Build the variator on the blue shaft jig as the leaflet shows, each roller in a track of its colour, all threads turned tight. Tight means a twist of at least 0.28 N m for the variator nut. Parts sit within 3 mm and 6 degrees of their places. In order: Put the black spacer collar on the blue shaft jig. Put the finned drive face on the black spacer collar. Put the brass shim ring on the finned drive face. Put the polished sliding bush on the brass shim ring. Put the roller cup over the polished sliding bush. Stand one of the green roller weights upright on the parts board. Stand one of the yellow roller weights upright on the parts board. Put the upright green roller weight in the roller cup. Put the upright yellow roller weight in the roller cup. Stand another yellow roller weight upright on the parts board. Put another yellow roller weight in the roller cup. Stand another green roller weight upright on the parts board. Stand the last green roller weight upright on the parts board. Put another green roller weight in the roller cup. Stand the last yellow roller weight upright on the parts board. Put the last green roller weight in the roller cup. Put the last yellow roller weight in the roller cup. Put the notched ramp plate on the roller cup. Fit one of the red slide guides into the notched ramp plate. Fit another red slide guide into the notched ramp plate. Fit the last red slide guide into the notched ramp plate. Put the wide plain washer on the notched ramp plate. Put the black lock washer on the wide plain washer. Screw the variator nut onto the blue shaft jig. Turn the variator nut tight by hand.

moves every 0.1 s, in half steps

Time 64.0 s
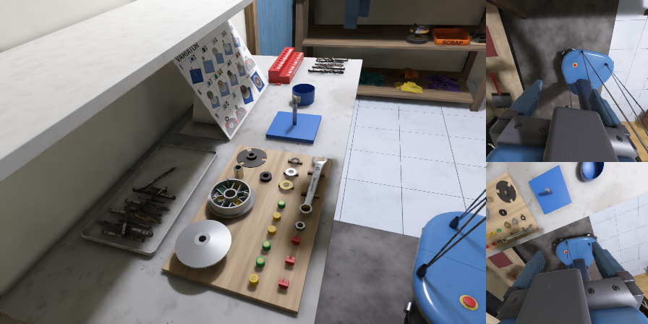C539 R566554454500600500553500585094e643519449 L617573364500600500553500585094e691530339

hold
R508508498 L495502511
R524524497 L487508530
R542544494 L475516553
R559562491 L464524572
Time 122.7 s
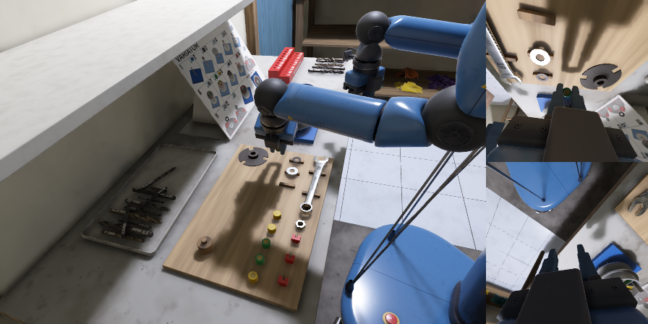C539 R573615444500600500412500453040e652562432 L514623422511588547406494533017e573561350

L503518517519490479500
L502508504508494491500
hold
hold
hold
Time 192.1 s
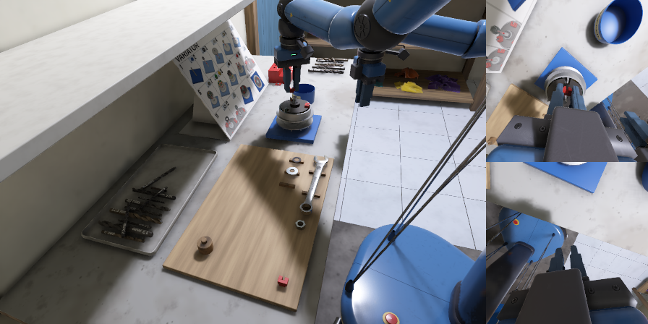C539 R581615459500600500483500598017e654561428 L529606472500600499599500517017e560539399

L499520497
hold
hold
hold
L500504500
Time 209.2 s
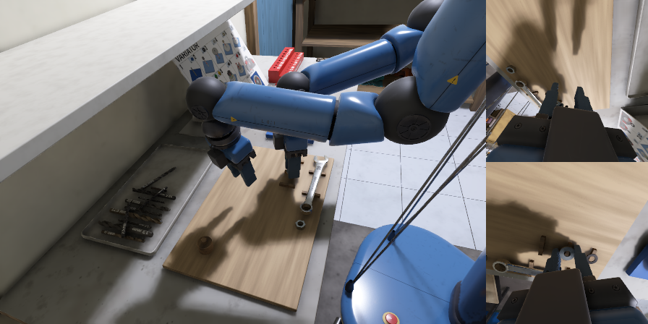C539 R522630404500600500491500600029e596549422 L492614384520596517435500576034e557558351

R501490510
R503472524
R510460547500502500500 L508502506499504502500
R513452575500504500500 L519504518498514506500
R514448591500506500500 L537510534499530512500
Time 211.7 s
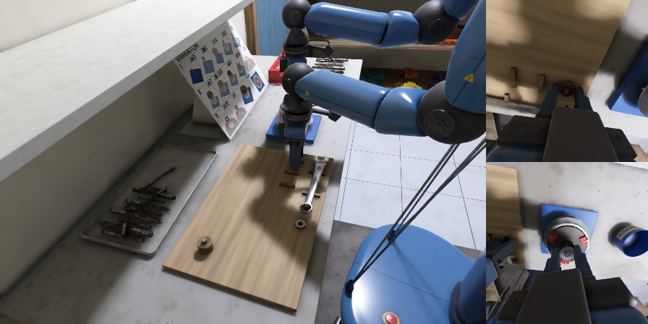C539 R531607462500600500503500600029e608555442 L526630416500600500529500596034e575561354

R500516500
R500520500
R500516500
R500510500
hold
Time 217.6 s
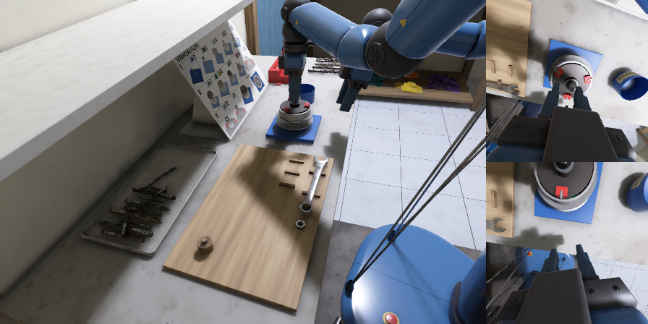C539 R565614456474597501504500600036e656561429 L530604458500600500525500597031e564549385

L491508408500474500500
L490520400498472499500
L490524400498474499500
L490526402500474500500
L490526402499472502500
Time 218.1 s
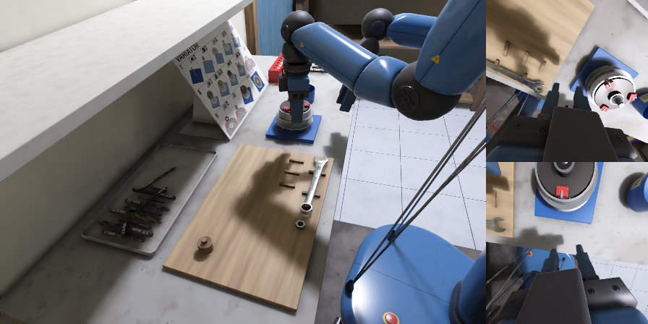C539 R565614456474597501504500600036e656561429 L528608434500600501503499600031e570559364

L490524402497472501500
L490524402498474499500
L490524402500474500500
L490524402500474500500
L489524401499472502500
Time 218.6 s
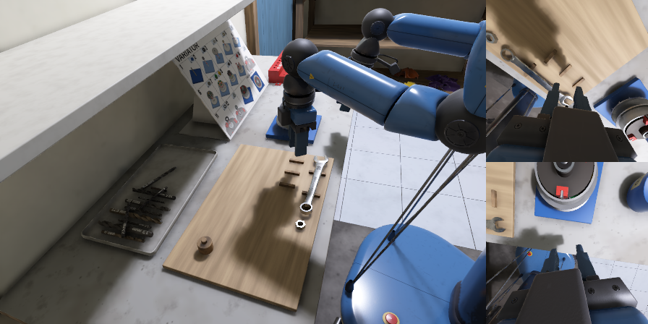C539 R565614456474597501504500600036e656561429 L525615405500600501475499597031e580562347

L490524402499472502500
L491524401498474499500
L490524402498474499500
L490524402499472502500
L489522401499474502500
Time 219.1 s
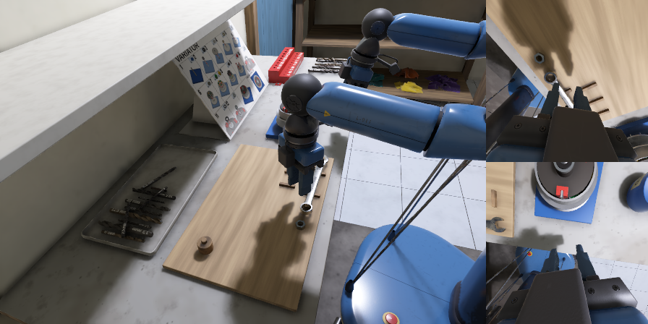C539 R565614456474597501504500600036e656561429 L522622377500600501450500587031e592562338

L490520414499478502500
L494516436497482501500
L496510459497488501500
L496506473500494500500
L498504484500496500500
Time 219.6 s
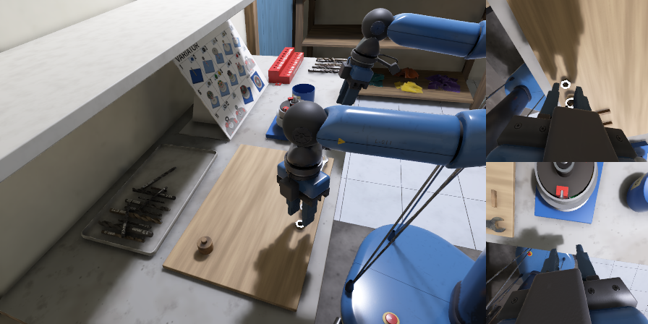C539 R565614456474597501504500600036e656561429 L521626361500600501438500578031e597561339

hold
hold
hold
L497512501
L497524501
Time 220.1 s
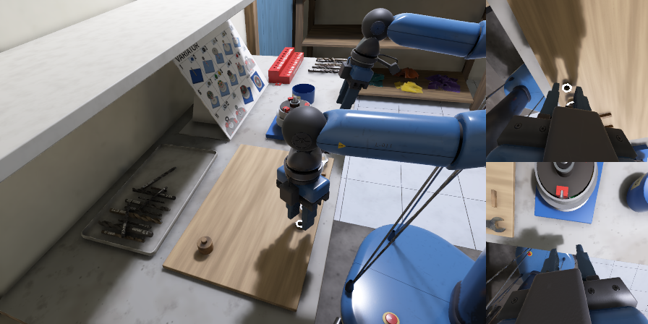C539 R565614456474597501504500600036e656561429 L520627361500600500437500578031e597561339

L498524499
L501520498
L500512500
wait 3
L502500501500500500481
hold
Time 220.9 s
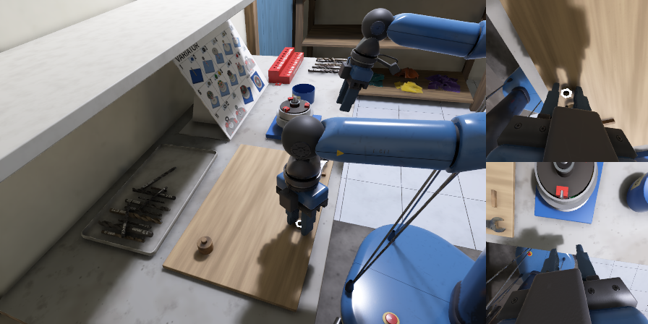C539 R565614456474597501504500600036e656561429 L520631361500600500437500578031e597561339

hold
hold
hold
hold
L501488498
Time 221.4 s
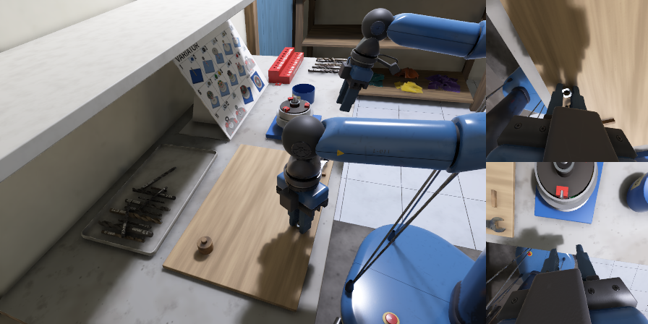C539 R565614456474597501504500600036e656561429 L520632361500600500437500578018e597561339

L501468498500500500490
L502454518500496500500
L504452553500486500500
L508458579500478500500
L510470593500474500500
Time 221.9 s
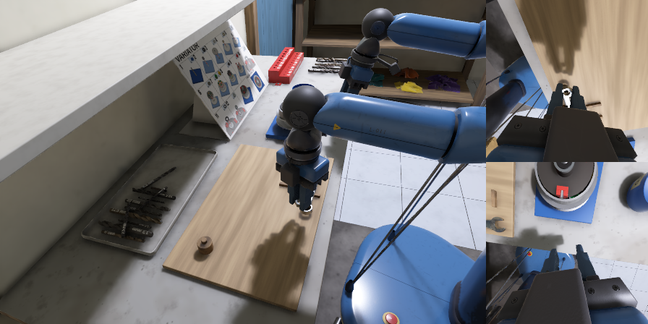C539 R565614456474597501504500600036e656561429 L521621371499600500430500572018e595561338

L510476600501472498500
L509478602501472498500
L509478602501472498500
L509478602502472501500
L512478601502472501500
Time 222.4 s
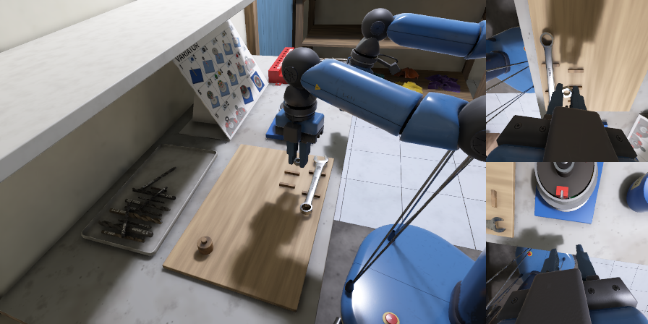C539 R565614456474597501504500600036e656561429 L524615398499600499414500551018e583562344

L511476603501472498500
L509476602501472498500
L510478600500472500500
L510478600500472500500
L510476600503472499500
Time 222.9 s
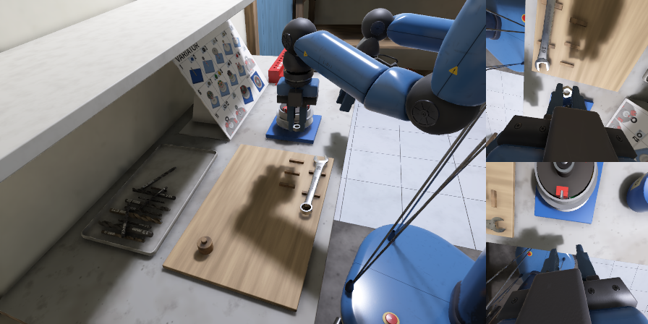C539 R565614456474597501504500600036e656561429 L527609426500600499404500526018e571560361

L510476600503472499500
L510478600500472500500
L510478600500472500500
L510476600502472501500
L509486585502474501500
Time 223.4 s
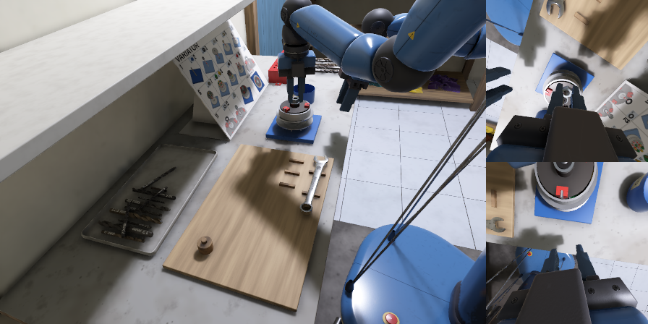C539 R565614456474597501504500600036e656561429 L529603451500600499400500502018e564551383

L506506559503478499500
L505516532503486499500
L502508511500494500500
L500500500500498500500
hold
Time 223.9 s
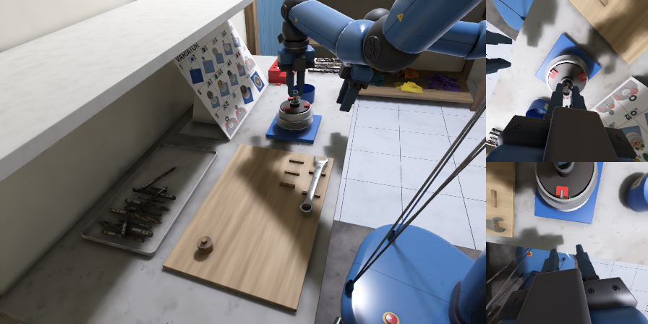C539 R565614456474597501504500600036e656561429 L531604463500600500401500488018e563546390

hold
hold
L499506502
L499510502
L500510500
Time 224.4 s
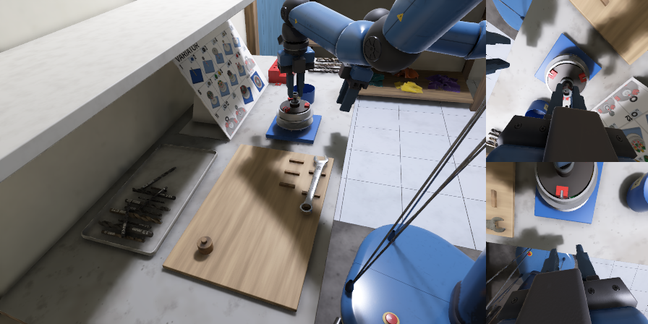C539 R565614456474597501504500600036e656561429 L530605463500600500401500488018e563546390

L501512498
L501514498
L500514500
hold
hold
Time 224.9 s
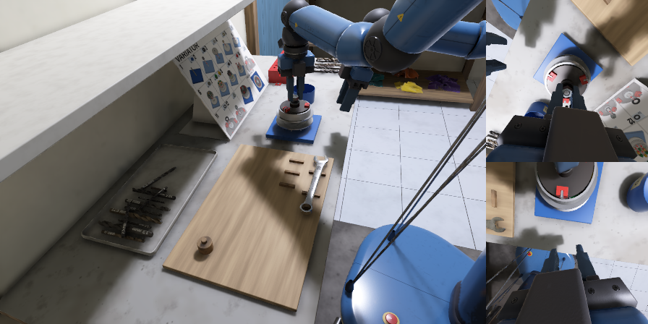C539 R565614456474597501504500600036e656561429 L531607463500600500401500488018e563546390

L500504500500550500500
L500504500500600500500
L500504500500618500500
L500504500500618500500
L500504500500618500500
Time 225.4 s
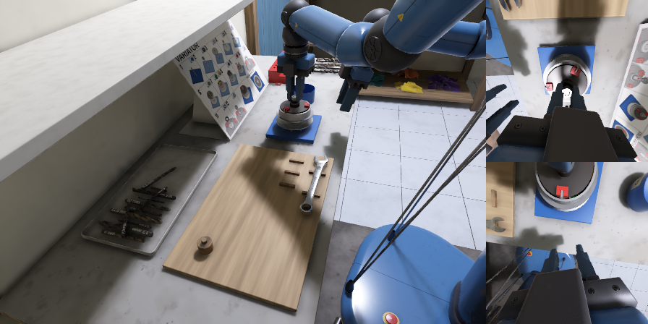C539 R565614456474597501504500600036e656561429 L531608463500600500423500563018e563546390

L502504501500620500500
L502502501500620500500
L502502501500620500500
L500502500500620500500
L500502500500620500500
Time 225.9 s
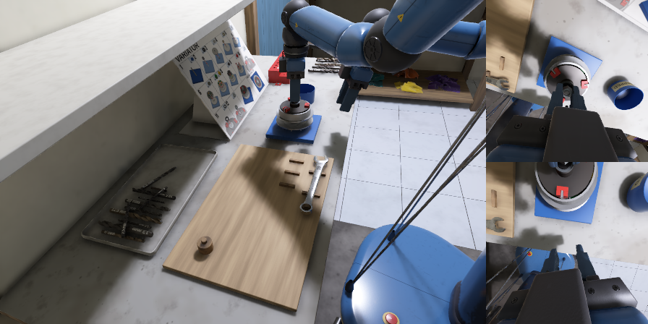C539 R565614456474597501504500600036e656561429 L530608463500600500523500597018e563547390

L500502500500620500500
L500502500498620499500
L500502500500618500500
L500502500500618500500
L500502500500620500500
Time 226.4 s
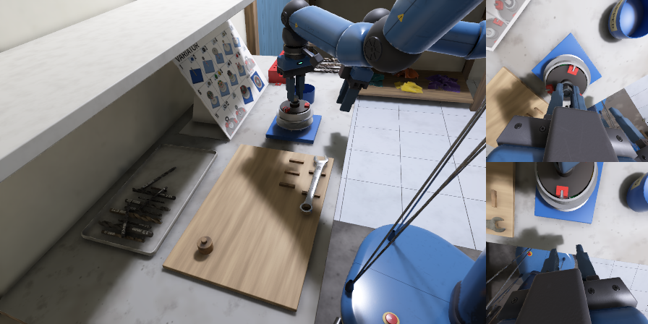C539 R565614456474597501504500600036e656561429 L531608463500600500598500522018e563546390

L500502500500620500500
L500502500500618500500
L500502500500618500500
L500502500500620500500
L500502500500620500500
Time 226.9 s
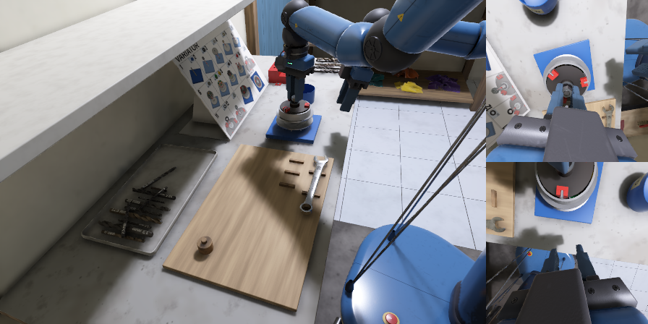C539 R565614456474597501504500600036e656561429 L531608463500600500562500421018e563546390

L500502500500618500500
L500502500500618500500
L500500500500620500500
L500500500500620500500
L500500500500618500500
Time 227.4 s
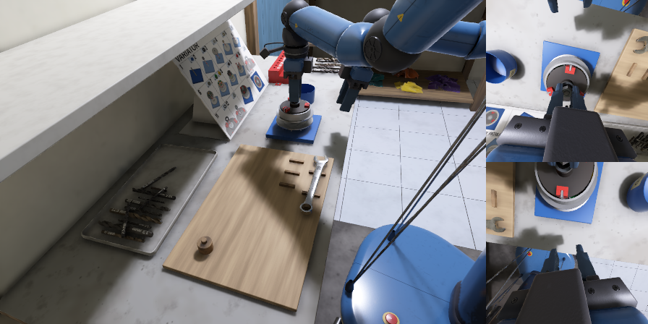C539 R565614456474597501504500600036e656561429 L531608463500600500456500410018e563546390

L500500500500610500500
L499500502500568500500
L499500502500524500500
hold
hold
